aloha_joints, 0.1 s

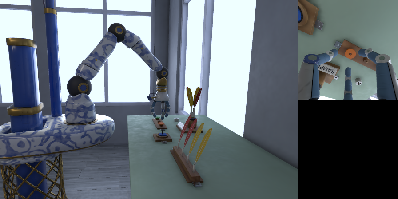R joints -16 30 -17 107 12 45 -83, 508 22 74, 0 0 -100, 25 97 0, 60, tips 0 -38 146, 33 19 146, -33 19 146. Torso joints 497. Base. Camera 35 -977 345, 36 92 -16, 93 -37 2
[-0.283, 0.528, -0.296, 1.862, 0.214, 0.778, -1.441, 0.42, 0.000, -0.038, 0.146, 0.033, 0.019, 0.146, -0.033, 0.019, 0.146, 0.497, 0.000, 0.000, 0.000]

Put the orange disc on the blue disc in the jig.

[-0.292, 0.561, -0.283, 1.842, 0.220, 0.764, -1.430, 0.42, 0.000, -0.038, 0.146, 0.033, 0.019, 0.146, -0.033, 0.019, 0.146, 0.497, 0.000, 0.000, 0.000]
